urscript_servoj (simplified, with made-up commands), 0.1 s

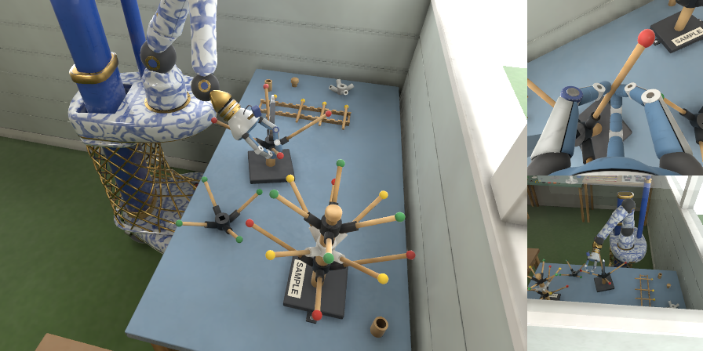R joints 4 25 -53 134 123 45 1, 451 -326 157, 75 -30 -59, -65 -51 -56, 5, tips 0 -15 146, 6 5 144, -6 6 144. Torso joints 457. Base. Camera 469 -1069 819, -4 70 -71, 100 7 1
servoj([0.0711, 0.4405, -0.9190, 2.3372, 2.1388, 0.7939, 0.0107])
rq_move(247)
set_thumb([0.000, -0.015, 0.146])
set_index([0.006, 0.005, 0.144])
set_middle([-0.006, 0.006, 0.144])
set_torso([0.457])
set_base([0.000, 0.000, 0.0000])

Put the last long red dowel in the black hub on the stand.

servoj([0.0698, 0.4422, -0.9207, 2.3408, 2.1439, 0.8018, -0.0056])
rq_move(246)
set_thumb([0.000, -0.016, 0.146])
set_index([0.007, 0.005, 0.144])
set_middle([-0.007, 0.006, 0.144])
set_base([0.000, 0.000, 0.0004])
